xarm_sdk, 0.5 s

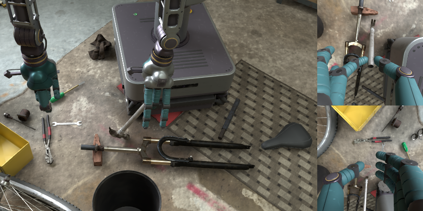R 385 -606 301, -2 1 -100, -100 -1 2, 36, tips 0 -34 232, 37 30 235, 0 31 235, -37 31 235. L 425 -190 281, 0 -15 -99, -100 0 0, 16, tips 0 26 231, 37 -125 232, 0 -18 233, -37 -125 232. Camera 1372 -420 1402, -62 18 -76, 20 98 7
right.set_servo_cartesian([384.9, -606.3, 300.7, 179.0, 0.3, -89.2])
right.set_gripper_position(153)
right.move_thumb(0.0, -33.8, 231.5)
right.move_index(36.8, 30.3, 234.7)
right.move_middle(0.0, 30.7, 234.8)
right.move_ring(-36.8, 31.1, 234.7)
left.set_servo_cartesian([424.8, -189.8, 280.9, 179.9, -8.7, -89.9])
left.set_gripper_position(66)
left.move_thumb(0.0, 25.7, 231.0)
left.move_index(36.8, -125.1, 231.9)
left.move_middle(0.0, -18.4, 233.3)
left.move_ring(-36.8, -125.0, 231.9)

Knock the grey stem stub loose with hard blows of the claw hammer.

right.set_servo_cartesian([384.7, -606.2, 300.5, 179.0, 0.3, -89.2])
right.set_gripper_position(155)
right.move_thumb(0.0, -33.9, 231.3)
right.move_index(36.9, 30.5, 234.8)
right.move_middle(0.0, 31.3, 234.9)
right.move_ring(-36.9, 31.1, 234.6)
left.set_servo_cartesian([423.6, -114.8, 238.8, 180.2, -12.6, -89.8])
left.set_gripper_position(3)
left.move_thumb(0.0, 8.7, 224.6)
left.move_index(36.9, -124.7, 232.0)
left.move_middle(0.0, 7.4, 221.8)
left.move_ring(-36.9, -124.6, 232.1)
